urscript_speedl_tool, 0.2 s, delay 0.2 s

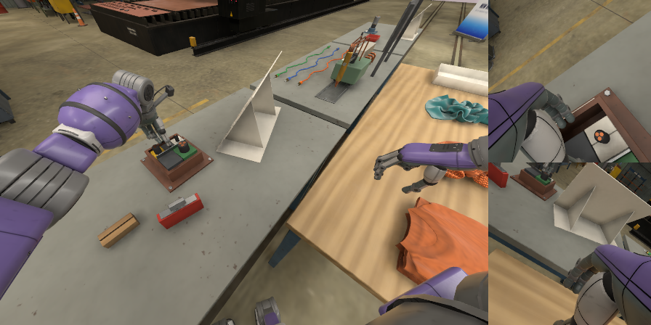R 381 348 231, 0 100 0, -69 0 72, 47, tips 15 16 124, 24 78 126, 6 78 125, -10 40 66. L -293 409 446, 24 95 -19, 71 -30 -64, 53, tips 15 -15 125, 24 -83 125, 6 -83 126, -10 -40 65. Base. Head -19 50. Camera 490, 0 77 64, 100 0 0

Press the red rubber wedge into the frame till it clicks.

speedl(in_tool([0.000, 0.000, 0.000, 0.00, 0.00, 0.00]), a=5) # right
rq_move(131) # right
set_thumb([0.000, 0.000, 0.000]) # right
set_index([0.000, 0.000, 0.000]) # right
set_middle([0.000, 0.000, 0.000]) # right
set_ring([0.000, 0.000, 0.000]) # right
speedl(in_tool([-0.024, 0.081, -0.145, 0.12, -0.02, 0.09]), a=5) # left
rq_move(118) # left
set_thumb([0.000, 0.000, 0.000]) # left
set_index([-0.001, 0.029, 0.000]) # left
set_middle([0.000, 0.035, -0.004]) # left
set_ring([0.000, 0.000, 0.000]) # left
set_base([0.000, 0.000, 0.00])
set_head([0.00, 0.00])
